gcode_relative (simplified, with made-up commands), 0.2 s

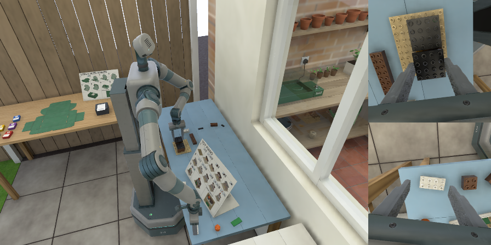R 268 -640 57, 0 0 -100, 7 100 0, 82. L 216 117 73, 0 0 -100, -99 -17 0, 63. Base. Camera 238 -1368 1358, 2 80 -60, 99 -7 -7

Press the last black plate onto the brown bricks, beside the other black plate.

T2 G91 G1 X0.1 Y0.2 Z-4.6 A0.0 B0.0 C0.0 S52.5
